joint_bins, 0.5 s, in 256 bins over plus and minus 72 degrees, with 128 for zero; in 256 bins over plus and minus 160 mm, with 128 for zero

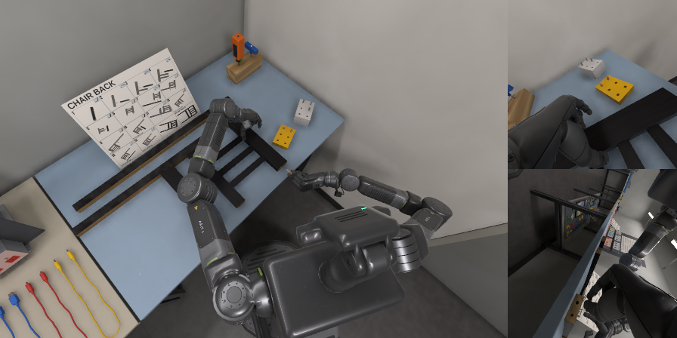R joints 27 63 -43 129 97 -23 -118, 419 -101 35, 82 45 -36, -48 88 1, 0, tips 15 36 124, 16 53 126, 7 45 63, -11 43 56, -22 41 51. L joints 85 11 -61 48 90 -73 -28, 638 10 63, -18 -10 -98, -49 87 0, 52, tips 15 -1 124, 15 -92 126, 6 -44 74, -10 -40 66, -21 -39 60. Torso joints 200. Base. Camera 87 212 930, 39 -17 -90, -26 -96 7

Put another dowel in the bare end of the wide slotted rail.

126 121 127 122 130 128 118 0 128 128 128 128 128 128 128 128 128 128 128 128 128 128 128 128 128 128 128 128 128 128 137 128 128 128 128 128 128 128 128 128 128 128 128 128 128 128 128 128 128 128
